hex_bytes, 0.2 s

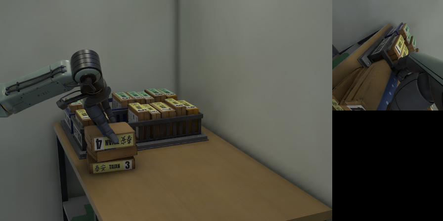R -174 417 1239, 38 91 14, -37 1 93, 115, tips 19 -19 143, 28 137 143, 5 121 150, -16 120 146. Base. Camera 521, 0 27 96, 100 1 0

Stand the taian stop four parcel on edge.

7FE7FC7FA8008008000008008008007FC7D481A800800800800800800800800800
